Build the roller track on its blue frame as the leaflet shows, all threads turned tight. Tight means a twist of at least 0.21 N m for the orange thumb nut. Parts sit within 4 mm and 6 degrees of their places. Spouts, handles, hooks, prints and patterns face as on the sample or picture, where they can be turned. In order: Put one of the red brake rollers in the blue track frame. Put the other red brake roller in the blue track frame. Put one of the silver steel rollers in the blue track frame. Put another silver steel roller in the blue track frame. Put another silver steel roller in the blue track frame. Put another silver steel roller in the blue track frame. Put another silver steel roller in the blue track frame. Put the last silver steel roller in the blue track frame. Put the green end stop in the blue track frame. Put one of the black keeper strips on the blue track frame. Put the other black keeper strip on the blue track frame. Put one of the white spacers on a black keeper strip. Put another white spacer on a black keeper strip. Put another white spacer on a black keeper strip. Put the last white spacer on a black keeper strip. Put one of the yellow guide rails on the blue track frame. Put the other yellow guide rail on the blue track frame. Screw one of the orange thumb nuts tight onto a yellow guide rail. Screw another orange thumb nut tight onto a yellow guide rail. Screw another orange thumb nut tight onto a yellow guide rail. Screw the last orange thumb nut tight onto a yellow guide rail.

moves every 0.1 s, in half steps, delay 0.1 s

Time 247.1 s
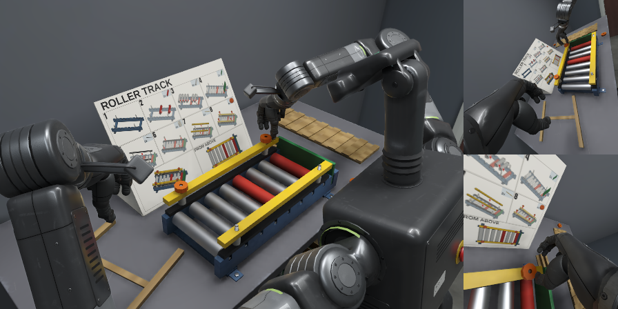C534 R529641486500600500474500597044t506519623i523578625m507578626r490541566l479539559e604588501 L458602366501598517493517402038t515480624i524427625m506427625r490460566l478461559e479619294

R502500468t508494501
R507500482t505502501
R506498494t503506500
hold
Rt501504500
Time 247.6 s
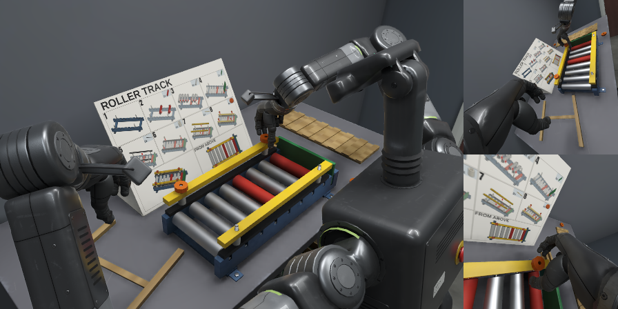C534 R527641480500600500474500597052t514511624i523578625m507578626r490541566l479539559e600586499 L458602366501598517493517402038t515480624i524427625m506427625r490460566l478461559e479618294

R500498502
R497498516
R492496528
R482498527
R473498518
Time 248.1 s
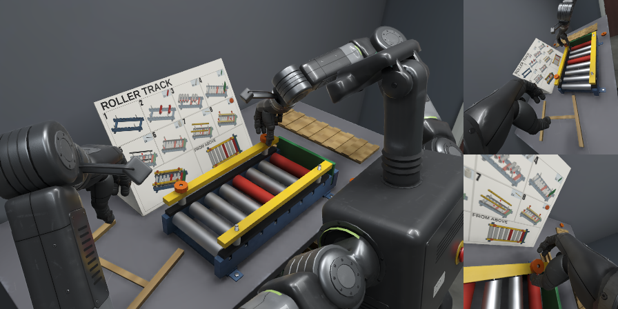C534 R527641483500600500474500597049t515514624i523578625m507578626r490541566l479539559e601587499 L458602366501598517493517402038t515480624i524427625m506427625r490460566l478461559e479618294

R471498522t501506500
R478498531t502510500
R496500538t501512500
R512500539t498513499
R528498532t496510499
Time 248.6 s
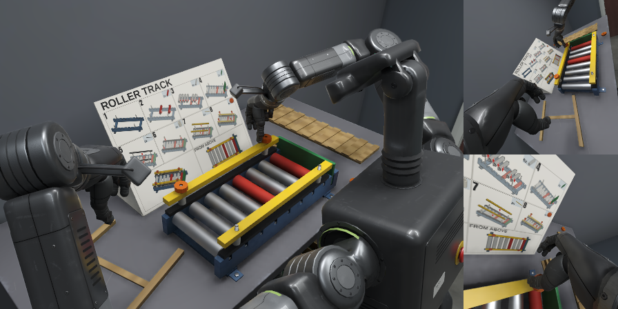C534 R521641488500600500474500597052t519511625i523578625m507578626r490541566l479539559e599588500 L458602366501598517494517402038t515480624i524427625m506427625r490460566l478461559e479618294

R539498516t494506499e534498506
R542498498t494501500
R535498482t496497500
R524498471t498494501
R508498466t500492501
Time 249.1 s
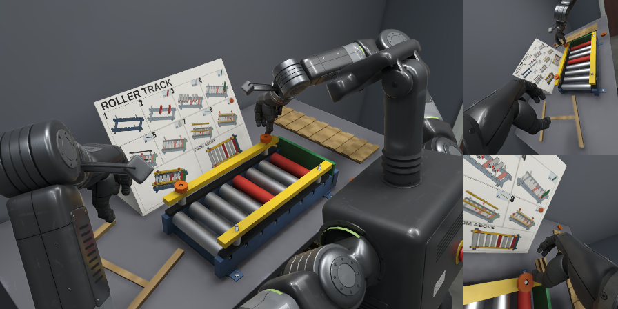C534 R529641490500600500474500597040t513523623i523578625m507578626r490541566l479539559e606588502 L458602366501598517493517402038t515480624i524427625m506427625r490460566l478461559e479618294

R492498465t502491501
R480498469t504490501
R467498482t508491501
R460498494t511496501
R464498492t511501500
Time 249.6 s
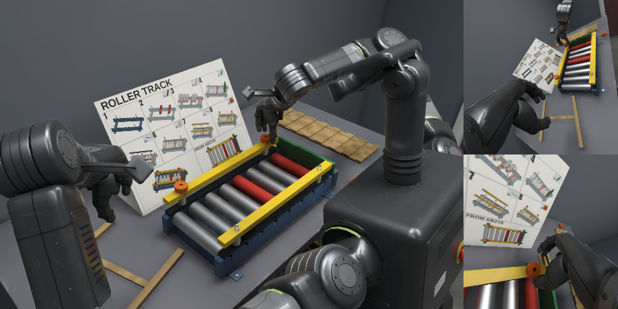C534 R527641484500600500474500596053t508510624i523578625m507578626r490541566l479539559e601587500 L458602366501598517493517402038t515480624i524427625m506427625r490460566l478461559e479618294

R475498482t508506500
R499498478t502506500
R523498481t498503500i500498500m500497500e506490496
R537498488t496505500i500496500
R538500494t497505500
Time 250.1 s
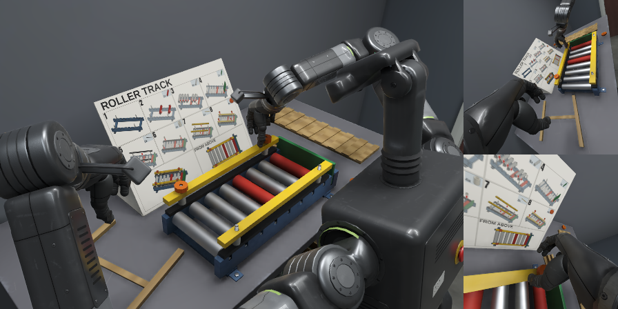C534 R522641481500600500474500597049t518513624i523578625m507577626r490541566l479539559e597586498 L458602366501598517493517402038t515480624i524427625m506427625r490460566l478461559e479618294

R526500500
Rm500498499
Rt500507499i500496500m500496499r500500498l500501499
Rt500501500i500499500m500499500r500499500l501500500
Ri500501500m500501500l500500501
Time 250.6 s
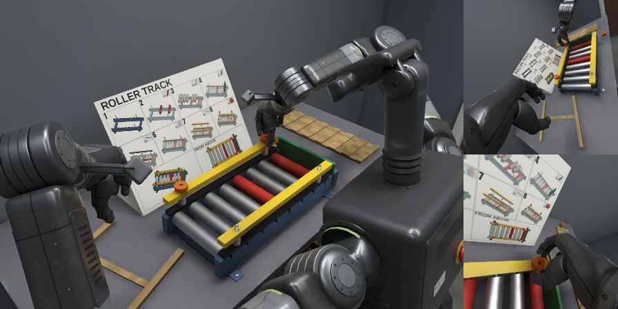C534 R527642480500600500474500597037t515521624i523572625m506572625r490541565l478539559e600586499 L458602366501598517493517402038t515480624i524427625m506427625r490460566l478461559e479618294

R502496508t500494500i500506500m500506500r500500501
R497496524t500495500m500505500
R488498529
R477498523
R471498518
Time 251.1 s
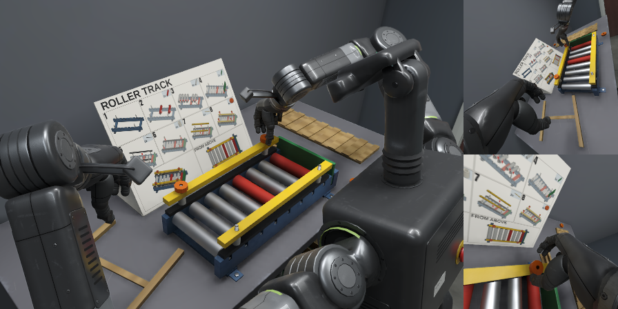C534 R526641483500600500474500597051t515512624i523578625m506578625r490540566l478539560e601587500 L458602366501598517493517402038t515480624i524427625m506427625r490460566l478461559e479618294

R472500526t502508500
R486500535t502511500
R504500540t500513500
R508498539t497513499
R500498536e508502502
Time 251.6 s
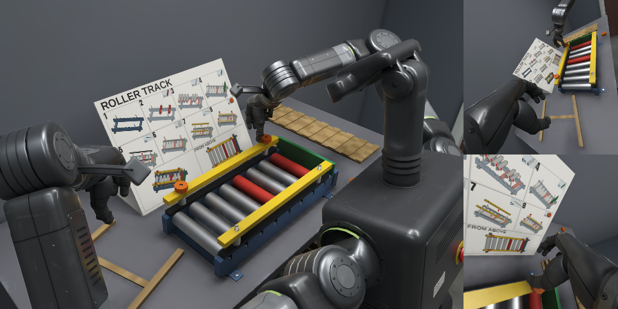C534 R521641489500600500474500597050t520513625i523578625m507578625r490540566l478539560e599589500 L458602366501598517494517402038t515480624i524427625m506427625r490460566l478461559e479618294

R488498503t495503499e486494493
R481498455t499496500e461486482
R502498424t500498501e469482482
R546500429t501503500i500498500m500498500l501500499e508484494
R567498458t500501500l501500500
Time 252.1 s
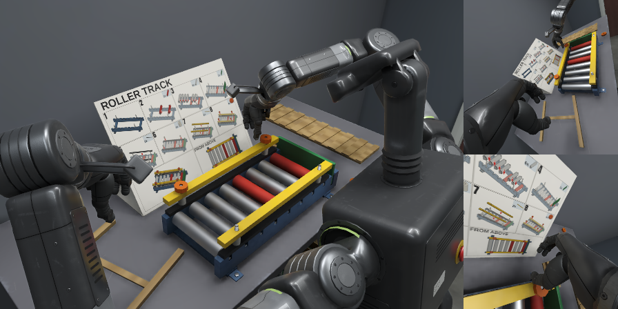C534 R519641486500600500474500597045t515518624i523578625m507578625r490540566l478539560e596587498 L458602366501598517493517402038t515480624i524427625m506427625r490460566l478461559e479618294

R549500483t500502500
Rt500507499i500496499m500496499r500500498l500500499
Rt501513498i500494499m500494499r500500497l500500497
Rt500497500i500499500m500499500r500500501l500500501
R500496500500494500500t500496501i500500501m500500501l500500501
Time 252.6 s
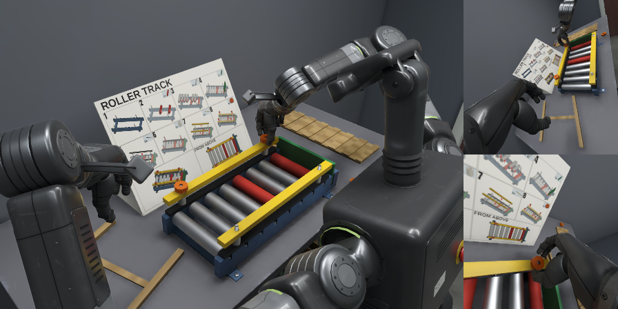C534 R528642480500600500474500597034t515524624i523573624m506573624r490540564l479539558e600586499 L458602366501598517493517402038t515480624i524427625m506427625r490460566l478461559e479618294

R502496502500462500500t501499501r500500502
R504498500500424500500t501508499i500498500m500497500r500500499l500500499
R506498500500400500500t501515497i500494499m500493498r500500497l501500497e588546535
R504498500500394502500t500498500i500499500m500499500r500500501l500500501
R502498502500394502500t499494501m500502501l500500501
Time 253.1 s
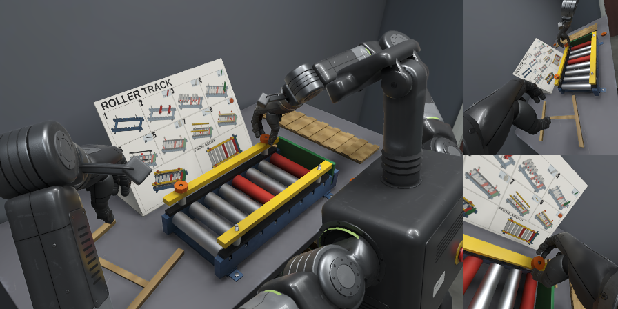C534 R528642480501600500438501579029t516527624i523571625m506570625r490540565l479539558e610591503 L458602366501598517493517402038t515480624i524427625m506427625r490460566l478461559e479618294

R502498504500394502500t497493501r500500502e569556520
R502498502500394502500
R502496500500394502500t500503500i500498500m500497500
R502498500498394502500t500507500i500496500m500495500
R502498502500402502500i500496500m500495500
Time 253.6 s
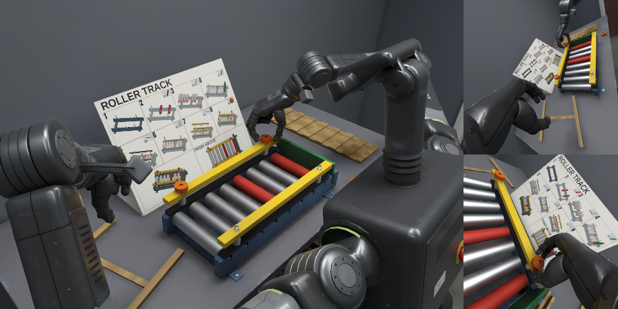C534 R528642480501600500400501502035t515521625i523571625m506571625r490540566l479539559e624604508 L458602366501598517493517402038t515480624i524427625m506427625r490460566l478461559e479618294

R502496502500434502500t500506500i500496500m500495500e484518505
Rt500500499i500495500m500495500
R502496498500498500500i501500500m500494500
R504500498500512500500t501509498i500497499m500497498r500500499
R504500500500544500500t502518496i499494498m499495497r500500497l500500498
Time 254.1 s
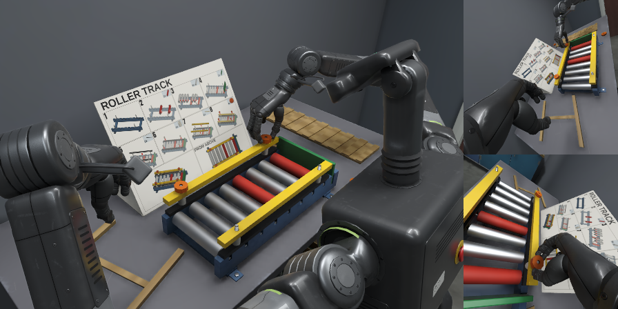C534 R527641480500600500409500459026t515525624i524567626m506564626r490540566l479539559e623608509 L458602366501598517493517402038t515480624i524427625m506427625r490460566l478461559e479618294

R506500500500578500500t503525493i498490497m499492495l501500497
R504498498500598500500t503520494i499491497r500500497
R502498498500604500500t503520494i499490497m500491496r500500497l501501497e489450487
R500498498500608500500t504520494m500490496r500500497
R500498500500612500500r500500497l500500498
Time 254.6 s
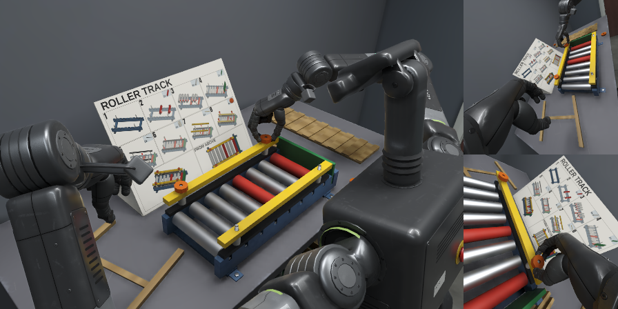C534 R528642480500600500403500524022t513529624i524566625m506565625r490540562l479540555e623599507 L458602366501598517493517402038t515480624i524427625m506427625r490460566l478461559e479618294

R500498500500616500500r500500497l500500498e419434473
R500498500500618500500
R500498502502592500500t508521493r500501498l500501498
R500498502502550500500
Rt513521493m499489496r500501498
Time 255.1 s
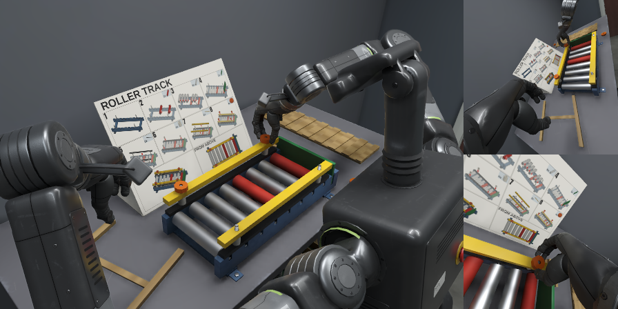C534 R527642480500600500451500587021t509529624i524565625m506565625r490540558l479540553e607588502 L458602366501598517493517402038t515480624i524427625m506427625r490460566l478461559e479618294

hold
Rt514522493i498493498r499501499l500501499
R502498502500508498500t514527491i497490497m500488495
R502498502500536498500t514531488i497488496m500486494r499502499
R500498502498564500500e446474473
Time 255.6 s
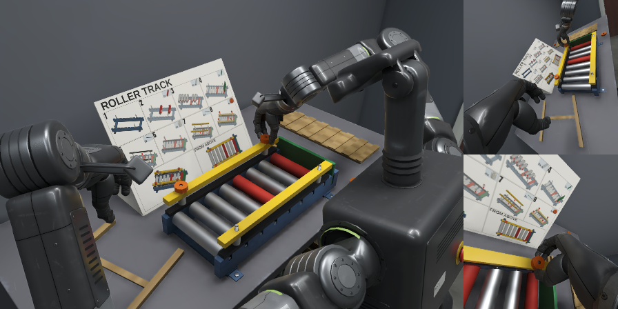C534 R528642480500600500457500590022t510528624i524564625m506565625r490542557l478541551e605587501 L458602366501598517493517402038t515480624i524427625m506427625r490460566l478461559e479618294

R500498500500580500500t515532488e436458458
R500498500500586500500e437440440
R502498502500586498500e440440434
R502498502500580500500t519532487i497488496m498485493e448446435
R502498502500554500500
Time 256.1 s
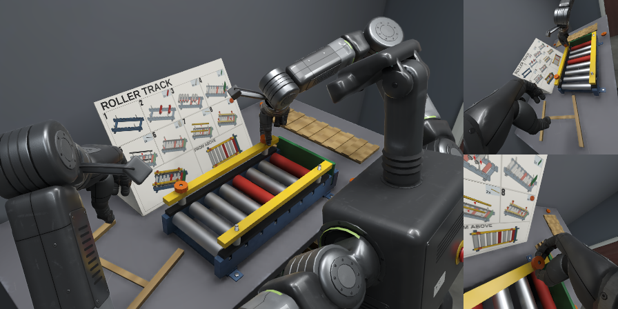C534 R527642480500600500514500599021t507529623i524564624m507565625r490543556l478542551e592577491 L458602366501598517493517402038t515480624i524427625m506427625r490460566l478461559e479618294

Rt523532487m499484493
R502498502498508500500
hold
Rt520532488i497487496m499487495
Rt512515497i498494499m499494498
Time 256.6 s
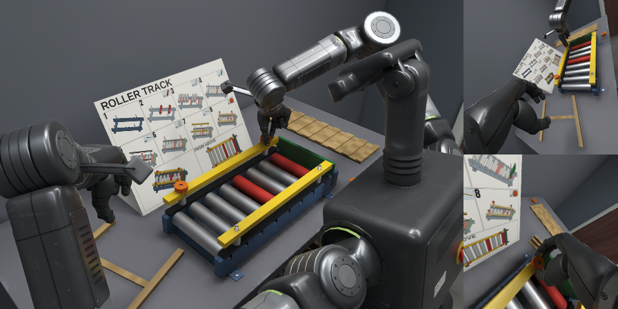C534 R528642480500600501536499593020t506530623i525564625m505564625r490543556l478542551e589574486 L458602366501598517493517402038t515480624i524427625m506427625r490460566l478461559e479618294

R500496502t500499500i499500500m501500500
R500492502i500501500m501501500
R502486502t501501500i500499500m501499500
R501472514t502502500i500500499m500499500
R504456534t502501500i500501500m500501500
R506456566500498500500t505494500i500508500m500508500r500499502l500499501e532494508
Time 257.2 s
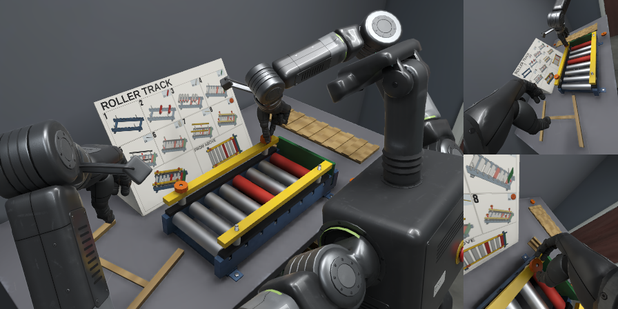C534 R527637483500600501537499593023t505527623i525565624m506565625r490543556l478542551e590573486 L458602366501598517493518402038t515480624i524427625m506427625r490460566l478461559e479618294

R508470597502496498500t507491501i499510501m500509500r500498504
R509486617t507493501i499507501m500507500r500499503l501498505
R511494621502496500500t506497500i499503500r500499506l501499503
R511498621504494500500
R511502621504494500500t502500500r500499505l501499503e525520523
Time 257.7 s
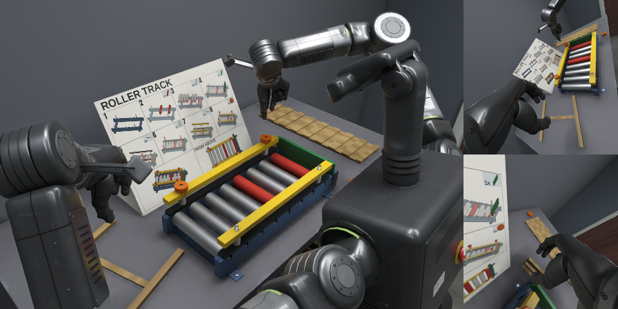C534 R529633506501600502534498594040t513519624i524574625m506574625r490541562l478540555e597575491 L458602366501598517493517402038t515480624i524427625m506427625r490460566l478461559e479618294

R509504621504494498500r500500502
R511506623504494500500r500500502
R511508623506494500500l500500502
R509510623506494500500
R509514621506494498500
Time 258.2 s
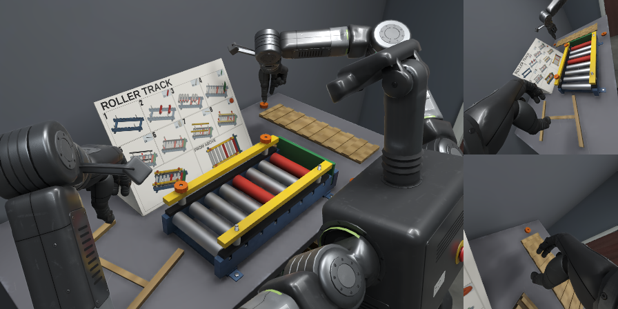C534 R531635536501600505530495595040t514519624i524574625m506574625r490540566l479539558e602582497 L458602366501598517493517402038t515480624i524427625m506427625r490460566l478461559e479618294

R509518619504494500500e486548525
R509524619504494500500
R509530619504494500500
R509542615506494500500
R508554607
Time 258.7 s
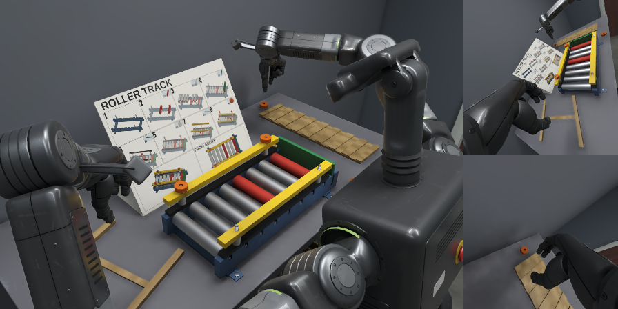C534 R533640565503600507525492597040t514519624i524574625m506574625r490540566l479539559e599592502 L458602366501598517493517402038t515480624i524427625m506427625r490460566l478461559e479619294

R507568591504496500500
R504576570504496500500
R502572542e476544505
R499556520
R500530506
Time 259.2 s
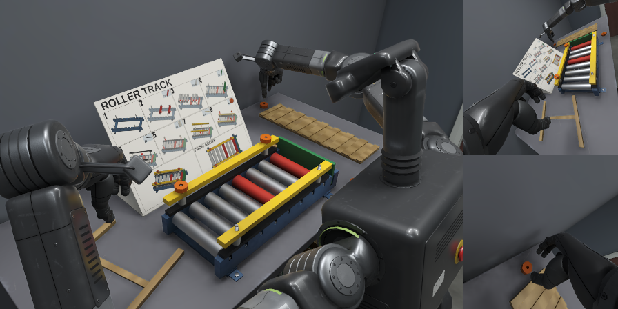C534 R535657583503599510522490597040t514519624i524574625m506574625r490540566l479539559e591606504 L458602366501598517493517402038t515480624i524427625m506427625r490460566l478461559e479619294

hold
hold
hold
R502500498
R502502498
R502508498
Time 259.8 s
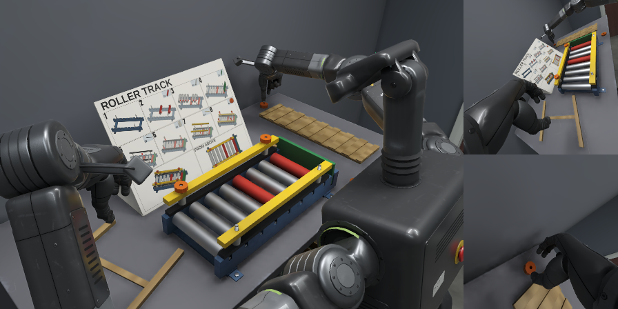C534 R534659583502599510522490597040t514519624i524574625m506574625r490540566l479539559e591607505 L458602366501598517493517402038t515480624i524427625m506427625r490460566l478461559e479619294

R502516498
R500530496e500524506
R502536498
R502532498
R504520500t501503500i500498500m500497500
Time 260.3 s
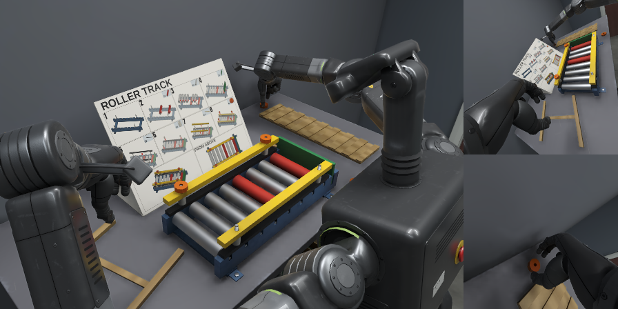C534 R534665582503599510522490597040t514519624i524574625m506574625r490540566l479539559e591611505 L458602366501598517493517402038t515480624i524427625m506427625r490460566l478461559e479619294

R502510498t501505500i500496500m500495500
hold
R502502500t500504500i500496500m500495500
R502502500t500504500i500496500m500495500
Rt500504500i500496500m500495500
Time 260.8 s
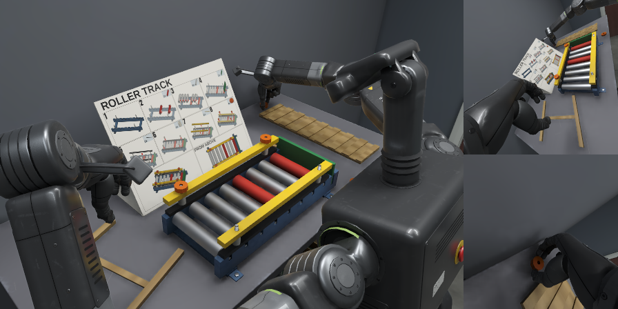C534 R534668583502599510522490597029t515524624i524569625m506568625r490540566l479539559e591612506 L458602366501598517493517402038t515480624i524427625m506427625r490460566l478461559e479619294

Rt500504500i500496500m500495500
Rt500499500i500496500m500501500
Rt500504499i500499500m500498499
Rt501510498i499498499m500496498r500500498l500501498
R502496500t501516496i499495498m500493497r500500497l501500497
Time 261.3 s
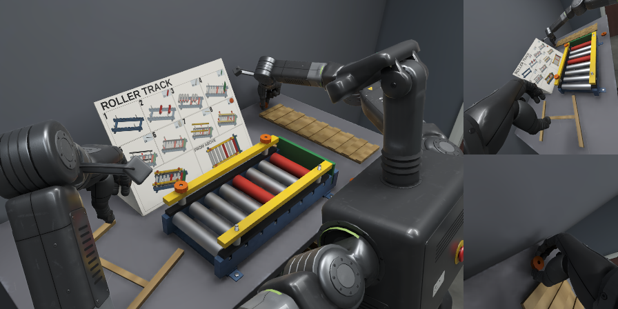C534 R534668583502599510522490597026t515525624i524566625m506566625r490540566l479539559e591612506 L458602366501598517493517402038t515480624i524427625m506427625r490460566l478461559e479619294

R502488500t501513497i499495499m500494498l501501497
R502470492i499494499r500500497l501501498
R505452478500496500500m500494498r500500497l501501498
R509440450500490500500t501512497l500500498
R511438420500484500500t501513497m500493498r500500497l500500498
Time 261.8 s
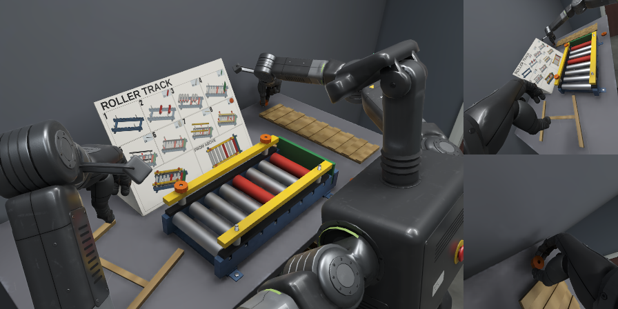C534 R534664581502599510522490597024t515527624i524566625m506565625r490540562l479540555e593610506 L458602366501598517493517402038t515480624i524427625m506427625r490460566l478461559e479619294

R512442399500482500500l500500498
R513450389500480500500t501514496i499493498r500501497l500501498e578452497
R513456385500478500500l500501498e570458494
R513460383498476500500r500501498e561462492
R515462383498474500500
